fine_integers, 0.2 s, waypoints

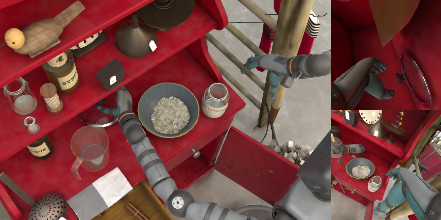R 386 -125 304, 4 23 -97, 100 -10 2, 96, tips 15 -12 123, 21 106 124, 4 107 126, -12 107 122, -28 105 102. L 762 173 91, 87 28 -40, -34 93 -9, 66, tips 15 -6 125, 21 -87 125, 4 -88 125, -13 -88 121, -27 -86 110. Camera 156 559 1446, 29 -33 -90, -71 -70 3
38568,-12536,30367,-22103,-20129,-2784,9600,1489,-1206,12305,2128,10568,12388,421,10658,12555,-1247,10662,12173,-2772,10480,10192,76164,17273,9116,-4070,19472,1342,6626,1504,-608,12478,2065,-8710,12538,400,-8758,12525,-1257,-8818,12135,-2664,-8628,10997

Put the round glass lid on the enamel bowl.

38565,-12517,30450,-22090,-20130,-2792,9600,1522,-1257,12262,2132,10642,12400,426,10642,12557,-1297,10670,12184,-2764,10497,10200,76179,17361,9272,-4072,19458,1341,6642,1516,-576,12477,2061,-8728,12538,403,-8728,12587,-1260,-8800,12134,-2752,-8975,10852
